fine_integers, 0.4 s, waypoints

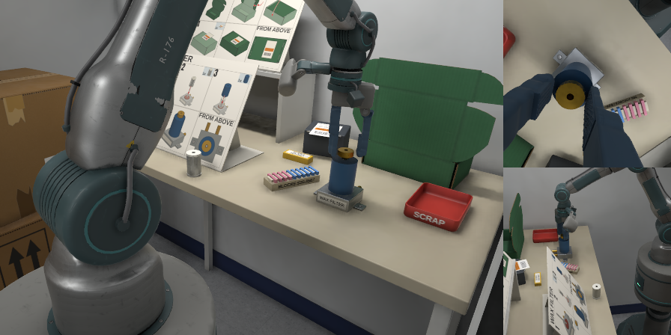R 556 -91 126, -1 0 -100, -43 90 0, 42. Camera -201 -416 432, 74 54 -41, 60 -80 3
55568,-9087,12631,6869,-30522,14,4233

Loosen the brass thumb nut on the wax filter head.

57413,-9202,12572,-8544,-30154,71,4233
